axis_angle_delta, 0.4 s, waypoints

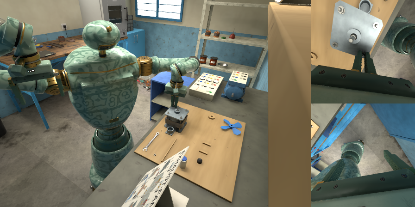R 318 -278 316, 0 0 -100, 0 -100 0, 110. L 352 299 117, 0 0 -100, -79 -61 0, 9. Base. Camera 946 -193 633, -71 44 -56, 51 86 3

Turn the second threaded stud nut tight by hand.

right position: 0.0 0.0 0.0
left position: 0.0 -0.1 0.0; rotation: 0.00 0.00 -1.00 22.1; gripper: 0.0
base: 0.0 0.0 0.0
